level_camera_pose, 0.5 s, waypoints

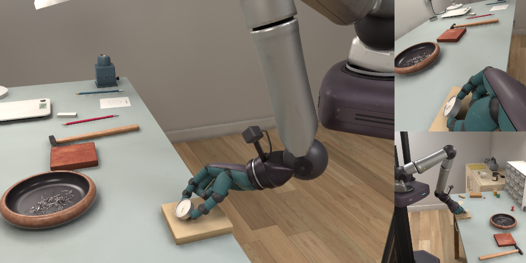R -12 439 631, -70 64 -32, -42 0 91, 20, tips 15 22 125, 15 71 125, 6 43 70, -10 41 62, -21 40 56. Camera 481, 0 41 91, 100 0 0
R497610408430564468458500591020t500500500i500500500m500500500r500500500l500500500

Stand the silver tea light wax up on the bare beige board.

R500612409437572471458500591019t500502500m500500503r500500503l500500503
